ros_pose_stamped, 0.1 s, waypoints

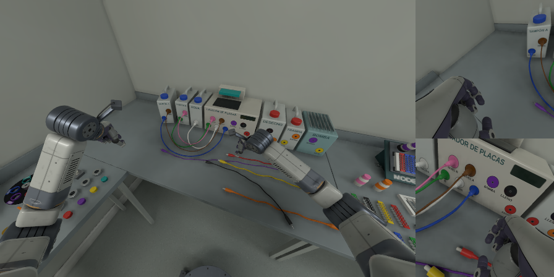R 611 -149 47, 7 28 -96, 96 -27 -1, 13, tips 17 27 106, 17 67 108, 6 44 74, -10 40 66, -21 39 60. L 531 341 195, 20 -22 -96, -74 -67 0, 12, tips 17 -28 106, 17 -67 108, 6 -43 74, -10 -40 66, -21 -39 60. Base. Head 0 43. Camera 133 0 581, 73 0 -68, 0 -100 0
right_pose: {position: {x: 0.6112, y: -0.1486, z: 0.0472}, orientation: {x: -0.790, y: -0.596, z: -0.113, w: 0.092}}
right_gripper: {position: 0.0127}
right_thumb: {thumb_x: 0.0167, thumb_y: 0.0275, thumb_z: 0.1060}
right_index: {index_x: 0.0172, index_y: 0.0667, index_z: 0.1080}
right_middle: {middle_x: 0.0058, middle_y: 0.0437, middle_z: 0.0741}
right_ring: {ring_x: -0.0100, ring_y: 0.0405, ring_z: 0.0662}
right_little: {little_x: -0.0211, little_y: 0.0394, little_z: 0.0595}
left_pose: {position: {x: 0.5308, y: 0.3413, z: 0.1951}, orientation: {x: 0.903, y: -0.403, z: 0.137, w: 0.059}}
left_gripper: {position: 0.0123}
left_thumb: {thumb_x: 0.0171, thumb_y: -0.0278, thumb_z: 0.1062}
left_index: {index_x: 0.0172, index_y: -0.0667, index_z: 0.1080}
left_middle: {middle_x: 0.0064, middle_y: -0.0434, middle_z: 0.0739}
left_ring: {ring_x: -0.0098, ring_y: -0.0403, ring_z: 0.0661}
left_little: {little_x: -0.0211, little_y: -0.0388, little_z: 0.0597}
base: {forward: 0.0000, left: 0.0000, turn_left: 0.000}
head: {pan: 0.000, tilt: 0.750}

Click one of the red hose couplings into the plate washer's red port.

right_pose: {position: {x: 0.6116, y: -0.1487, z: 0.0440}, orientation: {x: -0.794, y: -0.589, z: -0.117, w: 0.092}}
right_gripper: {position: 0.0125}
right_thumb: {thumb_x: 0.0163, thumb_y: 0.0271, thumb_z: 0.1069}
right_index: {index_x: 0.0169, index_y: 0.0663, index_z: 0.1079}
right_middle: {middle_x: 0.0058, middle_y: 0.0440, middle_z: 0.0744}
right_ring: {ring_x: -0.0100, ring_y: 0.0405, ring_z: 0.0658}
right_little: {little_x: -0.0207, little_y: 0.0394, little_z: 0.0596}
left_pose: {position: {x: 0.5308, y: 0.3423, z: 0.1947}, orientation: {x: 0.903, y: -0.402, z: 0.138, w: 0.060}}
left_gripper: {position: 0.0128}
left_thumb: {thumb_x: 0.0172, thumb_y: -0.0275, thumb_z: 0.1059}
left_index: {index_x: 0.0172, index_y: -0.0667, index_z: 0.1081}
left_middle: {middle_x: 0.0064, middle_y: -0.0437, middle_z: 0.0733}
left_ring: {ring_x: -0.0098, ring_y: -0.0403, ring_z: 0.0655}
left_little: {little_x: -0.0209, little_y: -0.0388, little_z: 0.0597}
base: {forward: 0.0001, left: -0.0003, turn_left: 0.000}
head: {pan: 0.005, tilt: 0.750}
